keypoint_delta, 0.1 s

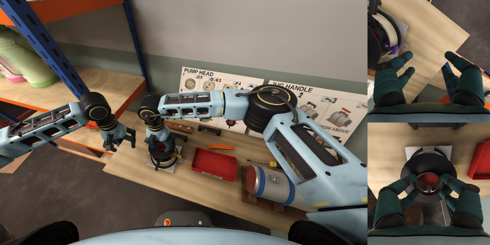R -96 477 269, 0 100 0, 96 0 -29, 44, tips 19 -30 130, 19 30 131, -19 30 131, -19 -30 131. L -258 472 268, 0 100 1, -97 0 -23, 59, tips 19 38 131, 19 -38 131, -19 -38 131, -19 38 131. Base. Camera 597, 0 77 63, 100 0 0

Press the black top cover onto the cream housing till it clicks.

R502516500514499496486499504t500508499i500487498m500487498r500513498 L500500500496500499505500501t500500500i500500500m500500500r500500500 B500500500
